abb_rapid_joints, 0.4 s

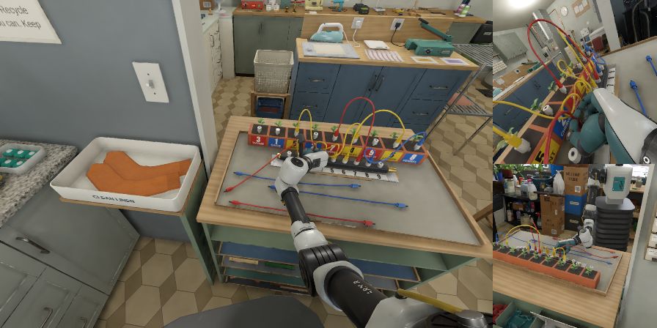R joints 28 6 56 -65 -53 158, 635 -415 75, 86 -27 -43, -29 -96 2, 0, tips 19 37 105, 19 53 107, 7 44 63, -10 42 56, -22 42 51. Torso joints 381. Base. Head -12 45. Camera 77 -18 644, 68 -14 -72, -21 -98 0
MoveAbsJ [28.1,6.4,55.6,-65.5,-53.3,157.7], vmax, fine, tool0;
g_MoveTo 0.0;
Set_thumb [19.3,36.8,104.7];
Set_index [19.0,53.4,106.8];
Set_middle [6.5,44.4,63.1];
Set_ring [-9.9,42.0,56.3];
Set_little [-22.1,41.8,51.1];
Set_torso [380.8];
Set_base [0.0,0.0,0.0];
Set_head [-11.9,45.0];

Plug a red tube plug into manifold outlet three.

MoveAbsJ [27.6,6.0,56.8,-64.5,-54.1,156.4], vmax, fine, tool0;
Set_thumb [19.3,50.3,97.7];
Set_index [21.9,40.2,98.8];
Set_middle [6.5,44.3,63.5];
Set_ring [-10.0,42.3,55.9];
Set_little [-21.5,41.2,51.2];
Set_base [-0.1,-0.1,0.0];
